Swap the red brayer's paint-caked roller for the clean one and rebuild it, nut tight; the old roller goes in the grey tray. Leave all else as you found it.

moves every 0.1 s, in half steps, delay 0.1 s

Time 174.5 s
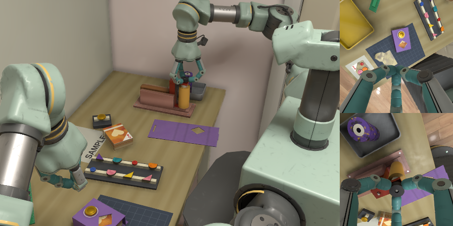C535 R516660525500600500528500404023t500481633i516509633m482510633e587608523 L458631376507597525525474593000t500507646i506495647m493496647e457610302

R502498499500594500500i491496493
R502496499500614500500t500506497e493504501
R502496499500614500500i491499495m508492495
R502496499500582500500i489500494m507490494
R502496499500544500500t500506497i487501494m507488493
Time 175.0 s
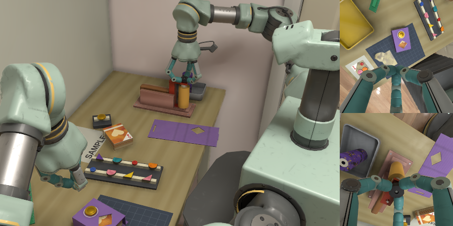C535 R516661525500600500460500408019t500483631i516504631m486513632e587609524 L458631377507597525525474593000t500507646i506495647m493496647e456610302

Rt500507496i486501493m508486492
Ri485501492m509486491
Rm509485491
R502496499500504500500m508485491
R502496499500516500500i485502492
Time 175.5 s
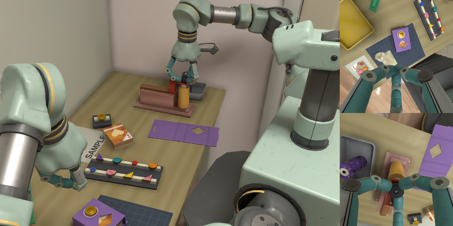C535 R516661525500600500450500414018t500483631i516504631m486512632e587610524 L458631377507597525525474593000t500507646i506495647m493496647e456610302

R502496499500532500500m508485491
R502496499499550498500
R500496500499558498500i484504492m508483491
R500496500500546500500
R500498500500526500500i483506493m506481491
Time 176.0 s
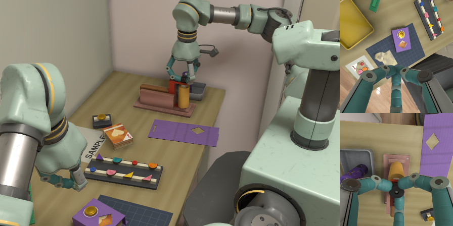C535 R516661525500600500428500431019t500483631i516502631m487514631e586611524 L458631376507597525525474593000t500507646i506495647m493496647e457610302

Rt500508495i483507492m506479490
R501498502i484508493m506479490
Ri488503494
R503498503500502500500t500507496i492501496m507487493 Lt500496499i496503498
Rt500503499i497500499m502495498 Lt500504500i502499499m498499499
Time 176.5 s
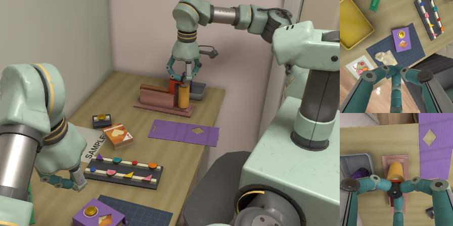C535 R516660524500600500423500436018t500482632i511508631m486513632e586611524 L457631376507597525525474593000t500507646i506495647m493496647e456610302

R503496503t500499500i501500500m499500500 Lt500517501i515492501m487493500
Rt500498500i502500500m498500500 Lt500526500i523487500m480488500
R501496502t500497500i502501500m497500500 Lt500522500m481489501
R501488502t500496500i503502500m496500500 Lm488493500
R502476499t500489501i512508500m488503501
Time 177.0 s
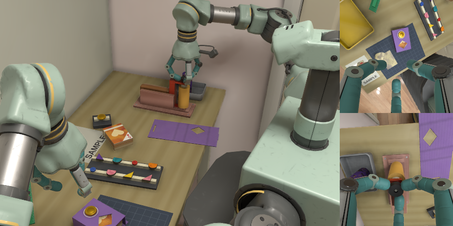C535 R516660525500600500423500437025t500479632i516509632m484515632e586611524 L457631377507597525525474593046t500532647i527484647m475485647e456610302

R502456499t500487506i523513510m481507511 Lt500501500
R503442497t500481514i523513515m482507514
R503430497t500486512i514508512m486506511 Lt500499500i499501500
R506428495t500491507i505502505
R512428492
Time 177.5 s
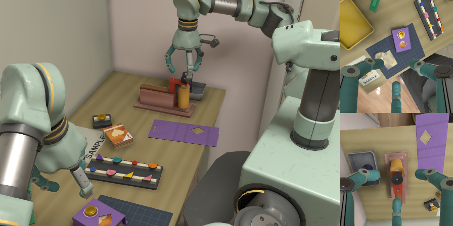C535 R516650525500600500423500437073t500457645i540524646m462523646e586606523 L458631377507597525525474593051t500534647i529483647m472483647e456610302

R522428486
R537424478t500499500
R552422468t500499500m500499500
R561426463
R562434465
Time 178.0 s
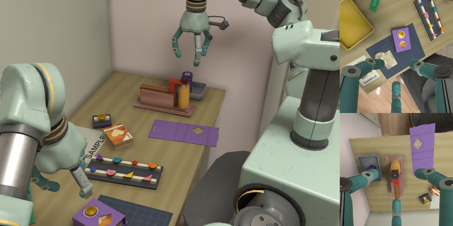C535 R523634521500600500423500437075t500455647i540523646m461523646e589598520 L457631377507597525525474593050t500533647i528483647m472483647e457610302

R549450471
R535464480
hold
R509490495
R503496497
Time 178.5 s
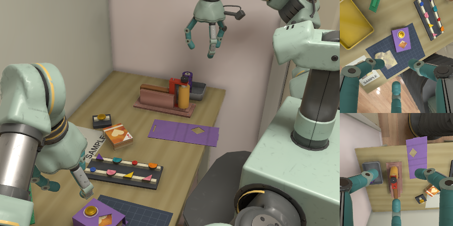C535 R531626516500600500423500437075t500455647i540523646m461523646e597594518 L458631376507597525525474593050t500533647i528483647m472483647e456610302

hold
hold
hold
hold
hold
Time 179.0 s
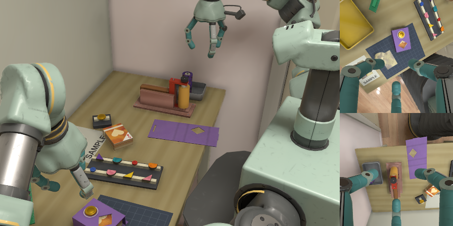C535 R531626516500600500423500437075t500455647i540523646m461523646e597593518 L458631377507597525525474593050t500533647i528483647m472483647e456610302

hold
hold
hold
hold
hold
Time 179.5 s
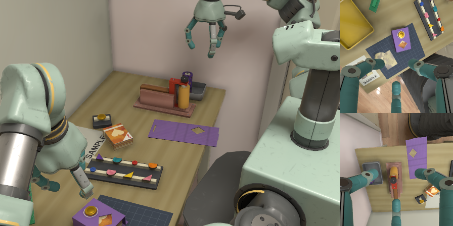C535 R531626516500600500423500437075t500455647i540523646m461523646e597593518 L458631377507597525525474593050t500533647i528483647m472483647e456610302

done
